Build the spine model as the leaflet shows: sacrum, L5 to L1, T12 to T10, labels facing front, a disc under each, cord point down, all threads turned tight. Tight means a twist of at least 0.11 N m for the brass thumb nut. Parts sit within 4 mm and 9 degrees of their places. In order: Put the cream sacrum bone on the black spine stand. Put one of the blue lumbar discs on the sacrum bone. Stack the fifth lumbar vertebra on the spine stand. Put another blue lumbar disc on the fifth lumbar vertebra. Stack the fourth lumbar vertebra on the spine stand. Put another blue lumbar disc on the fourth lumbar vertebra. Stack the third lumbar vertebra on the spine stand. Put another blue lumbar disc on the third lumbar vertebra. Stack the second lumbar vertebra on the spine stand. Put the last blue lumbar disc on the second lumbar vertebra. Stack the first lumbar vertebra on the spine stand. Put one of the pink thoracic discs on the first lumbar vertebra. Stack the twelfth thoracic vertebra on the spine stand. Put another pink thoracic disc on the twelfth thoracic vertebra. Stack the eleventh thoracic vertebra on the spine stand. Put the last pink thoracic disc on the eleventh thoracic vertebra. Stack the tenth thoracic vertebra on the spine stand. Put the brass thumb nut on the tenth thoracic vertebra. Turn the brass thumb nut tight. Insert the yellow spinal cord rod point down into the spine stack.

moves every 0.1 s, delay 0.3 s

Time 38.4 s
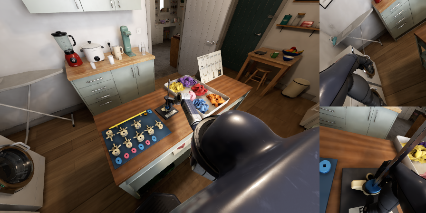C545 R516659408471596495484500599027t516517607i516576607m506543574r490541566l478540559e557622311 L359566263500600500564500423096t515512623i521394624m504394625r487393622l472396602e381563182 E460545

R530486474500507500500t500497503
R518495457500511500500t500499502
R501500449500514500500e484526451
R485502450499515500500e475524453
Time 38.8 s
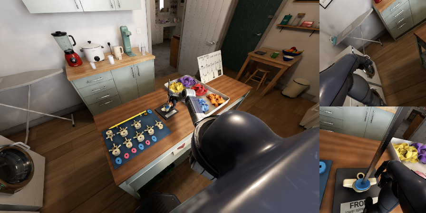C545 R525651407471596495486501599035t515513610i515582613m506543574r490540566l478539559e560621309 L359566263500600500564500423096t515512623i521394624m504394625r487393622l472396602e381563182 E460545

R469503459499515500500e469519462
R458503467499515500500e470512472
R452504474500513500500e477507482
R450504478500513500500
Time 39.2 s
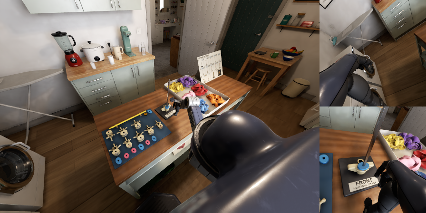C545 R526649387471596502505500600036t515512612i515582613m506543574r490540566l478539559e554631290 L359566263500600500564500423096t515512623i521394624m504394625r487393622l472396602e381563182 E460545

R449504480500513500500
R449503481500512500500
R449503481499512500500
R450503481499513501500
